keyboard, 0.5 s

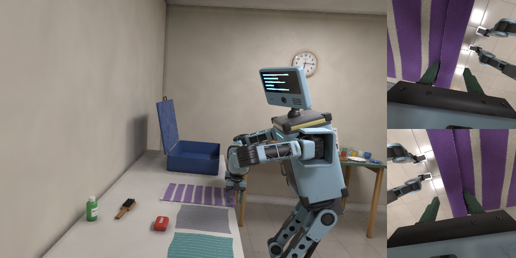R 290 647 1667, -1 100 0, -100 -1 8, 60. L 280 646 1512, 0 100 0, 100 0 -7, 60. Base. Camera 662, 1 16 99, 100 -6 0

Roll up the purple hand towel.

R> a2 r8 j2 x1 L> a2 r7 j2 x1
